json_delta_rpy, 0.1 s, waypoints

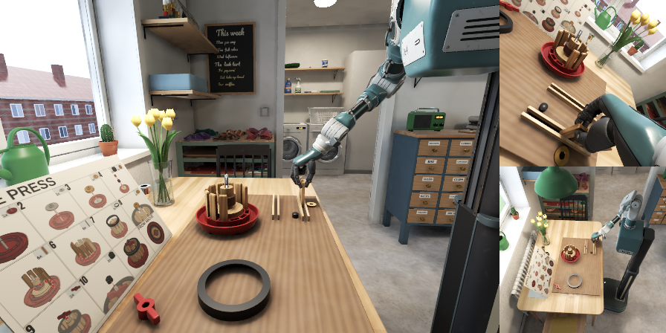R 334 -255 855, 0 1 -100, 98 20 0, 5, tips 15 35 124, 24 55 125, 6 56 125, -10 41 65, -21 39 59. Base. Camera 254 612 1136, 31 -92 -24, -95 -31 -1

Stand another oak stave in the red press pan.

{"arm": {"rotation": {"roll": -0.4, "pitch": 0.0, "yaw": 0.8}, "grip": 0.00, "thumb": {"thumb_x": 4.0, "thumb_y": 27.4, "thumb_z": -11.5}, "index": {"index_x": -2.7, "index_y": -13.4, "index_z": -5.1}, "middle": {"middle_x": -1.0, "middle_y": -12.5, "middle_z": -5.9}, "ring": {"ring_x": 0.0, "ring_y": 0.0, "ring_z": -2.0}, "little": {"little_x": 1.0, "little_y": 0.0, "little_z": -2.0}}, "base": {"forward": 0.0, "left": -0.1, "turn_left": 0.0}}
